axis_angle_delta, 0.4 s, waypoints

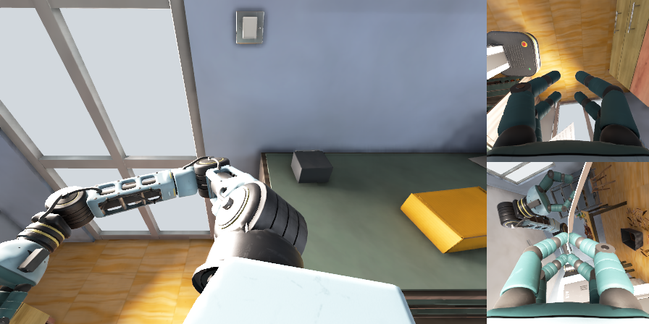R 455 -63 1011, -7 100 1, -34 -1 -94, 0, tips 19 -5 131, 19 6 131, -19 5 130, -19 -6 130. L 529 133 973, 2 0 -100, 100 3 2, 20, tips 18 18 131, 19 -18 131, -19 -18 131, -19 18 131. Base. Head -80 38. Camera 72 -85 1339, 13 -78 -62, -98 -17 1

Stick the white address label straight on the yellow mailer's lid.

right position: -0.3 -0.1 0.1; rotation: 0.16 -0.97 0.20 0.1; thumb: 0.0 1.1 -0.6; index: 0.2 -1.6 -0.8; middle: 0.0 -1.5 -0.8; ring: 0.0 1.5 -0.7
left position: -0.3 -0.1 0.2; rotation: 0.42 -0.91 -0.02 0.1; gripper: 2.0; thumb: 0.0 0.1 0.0; index: 0.0 0.0 0.0; middle: 0.0 0.0 0.0; ring: 0.0 0.0 0.0
base: -6.6 0.0 -7.0
